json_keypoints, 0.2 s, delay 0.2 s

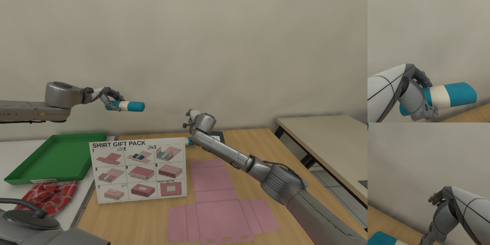R 725 153 189, 31 30 -90, 87 30 40, 104, tips 9 -10 133, 25 112 135, 7 113 135, -11 113 131. L 601 503 339, 40 -40 -82, -89 -36 -26, 51, tips 13 -16 134, 25 -80 136, 7 -86 135, -11 -89 131. Base. Head 15 38. Camera 139 26 665, 76 21 -62, 26 -96 0
{"right": {"points": [687.8, 116.7, 297.5, 671.1, 134.6, 164.7, 778.4, 171.5, 213.8], "thumb": [8.8, -10.0, 133.1], "index": [24.9, 112.3, 134.9], "middle": [6.5, 112.8, 135.3], "ring": [-11.4, 113.2, 131.3]}, "left": {"points": [552.1, 550.8, 438.0, 568.8, 489.9, 330.0, 632.2, 515.4, 348.6], "thumb": [12.9, -16.2, 134.0], "index": [24.7, -80.2, 135.5], "middle": [6.6, -86.2, 135.2], "ring": [-11.2, -89.3, 131.4]}, "base": [0.0, 0.0, 0.000], "head": [0.267, 0.664]}

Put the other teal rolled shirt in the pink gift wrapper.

{"right": {"points": [687.4, 117.2, 253.1, 677.9, 137.6, 123.7, 770.9, 169.5, 166.2], "thumb": [10.0, 0.7, 133.4], "index": [24.8, 101.4, 135.3], "middle": [6.5, 101.1, 135.3], "ring": [-11.4, 101.4, 131.3]}, "left": {"points": [552.2, 551.0, 438.0, 575.6, 492.7, 332.0, 625.9, 513.0, 346.9], "thumb": [10.9, -37.2, 130.0], "index": [23.7, -68.3, 133.3], "middle": [6.5, -79.4, 134.1], "ring": [-11.2, -87.3, 131.3]}, "base": [0.1, 0.0, 0.000]}
